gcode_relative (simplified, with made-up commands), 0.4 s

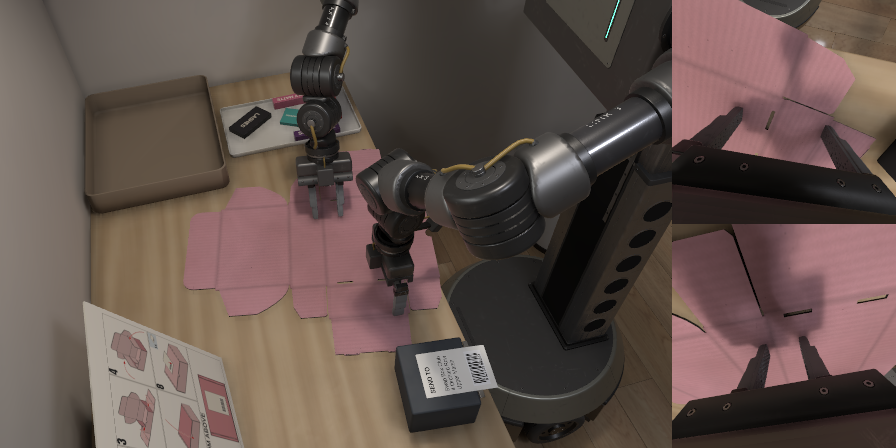R 553 -64 818, 5 36 -93, -99 13 0, 42. L 482 147 815, 2 0 -100, 2 100 0, 110. Camera 713 779 1770, -13 -64 -76, -97 24 -3

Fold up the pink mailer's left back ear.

T1 G91 G1 X0.1 Y-2.1 Z-0.5
T2 G91 G1 X-3.5 Y0.1 Z0.0 A0.0 B0.0 C0.4 S110.0
